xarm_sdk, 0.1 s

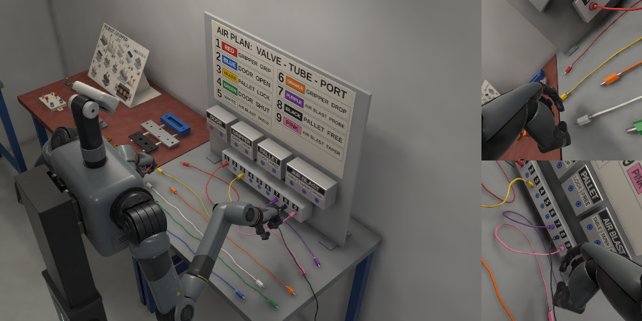R 516 -232 135, 23 -27 -93, 91 40 11, 9, tips 18 29 107, 25 64 109, 6 44 75, -13 40 67. L 366 386 49, -2 19 -98, -94 -34 -5, 9, tips 17 -29 108, 25 -64 109, 6 -44 75, -13 -40 67. Base. Camera -334 -1164 1485, 47 61 -63, 79 -61 0
right.set_servo_cartesian([516.3, -231.9, 134.6, 173.4, 19.7, 111.6])
right.set_gripper_position(77)
right.move_thumb(17.5, 28.8, 107.5)
right.move_index(25.5, 64.0, 109.1)
right.move_middle(5.6, 44.0, 75.1)
right.move_ring(-13.1, 40.1, 66.8)
left.set_servo_cartesian([366.1, 385.8, 49.2, -177.3, 10.9, -69.5])
left.set_gripper_position(78)
left.move_thumb(17.3, -28.7, 108.0)
left.move_index(25.5, -63.7, 109.1)
left.move_middle(5.6, -44.3, 74.8)
left.move_ring(-13.1, -40.3, 66.7)
base.move(0.0, 0.0, 0.0)

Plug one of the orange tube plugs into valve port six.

right.set_servo_cartesian([505.0, -286.7, 114.5, 174.6, 15.0, 101.4])
right.move_thumb(17.5, 28.2, 107.3)
right.move_index(25.5, 64.4, 109.1)
right.move_ring(-13.2, 40.1, 66.8)
left.set_servo_cartesian([366.1, 385.8, 49.3, -177.3, 10.9, -69.5])
left.set_gripper_position(76)
left.move_thumb(17.2, -28.9, 108.0)
left.move_index(25.7, -63.6, 109.2)
left.move_middle(5.6, -44.3, 74.9)
left.move_ring(-13.2, -40.3, 66.8)
